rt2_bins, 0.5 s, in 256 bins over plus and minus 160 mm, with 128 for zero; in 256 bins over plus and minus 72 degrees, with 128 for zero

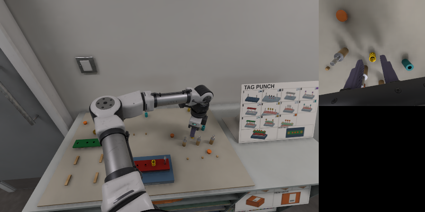R 679 -217 938, -1 0 -100, 87 -50 -1, 35. Base. Head -5 39. Camera 255 -7 1461, 78 -7 -63, -8 -100 0

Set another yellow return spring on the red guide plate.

0 128 126 119 128 128 128 173 128 128 128 128 128
